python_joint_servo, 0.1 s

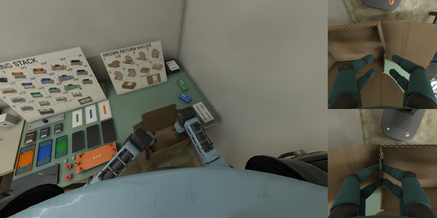R joints -7 1 -18 103 -1 -96 -87, 354 -139 891, 0 0 -100, -25 97 0, 0, tips 19 -9 128, 19 3 127, -19 6 128, -19 -6 128. L joints -8 15 -47 119 -9 -93 -34, 316 66 942, 29 3 -96, -14 99 -1, 37, tips 18 27 131, 19 -26 131, -19 -23 131, -19 24 131. Torso joints 894. Base. Head -7 59. Camera 119 -8 1579, 51 -6 -86, -12 -99 0
right.servo_j([-0.127, 0.023, -0.315, 1.806, -0.016, -1.672, -1.515])
right.gripper.move(0.000)
right.move_thumb(0.019, -0.009, 0.128)
right.move_index(0.019, 0.003, 0.127)
right.move_middle(-0.019, 0.006, 0.128)
right.move_ring(-0.019, -0.006, 0.128)
left.servo_j([-0.136, 0.269, -0.818, 2.085, -0.162, -1.618, -0.597])
left.gripper.move(0.037)
left.move_thumb(0.018, 0.027, 0.131)
left.move_index(0.019, -0.026, 0.131)
left.move_middle(-0.019, -0.023, 0.131)
left.move_ring(-0.019, 0.024, 0.131)
torso.move(0.894)
base.move(0.000, 0.000, 0.000)
head.move(-0.119, 1.030)

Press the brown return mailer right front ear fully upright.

right.servo_j([-0.128, 0.024, -0.315, 1.797, -0.015, -1.665, -1.517])
right.move_thumb(0.019, 0.009, 0.117)
right.move_index(0.019, -0.024, 0.106)
right.move_middle(-0.019, -0.025, 0.105)
right.move_ring(-0.019, 0.024, 0.106)
left.servo_j([-0.197, 0.369, -0.627, 2.234, 0.013, -1.713, -0.647])
left.gripper.move(0.034)
left.move_thumb(0.018, 0.026, 0.131)
left.move_index(0.019, -0.025, 0.131)
left.move_middle(-0.019, -0.026, 0.131)
left.move_ring(-0.019, 0.025, 0.131)
